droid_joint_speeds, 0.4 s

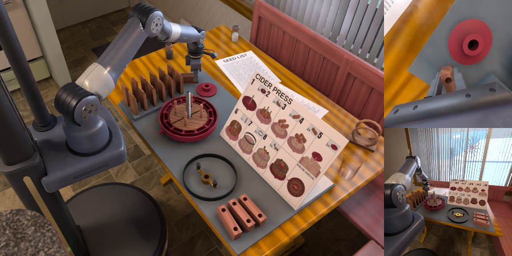R joints -23 72 49 0 59 50, 623 239 788, 0 0 -100, -45 -89 0, 27. Torso joints 513. Base. Camera -15 -916 1862, 32 60 -73, 88 -48 0

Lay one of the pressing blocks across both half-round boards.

[0.04, -0.26, 0.08, -0.01, 0.19, 0.20, 0.84, 0.000, 0.000, 0.000, 0.000]
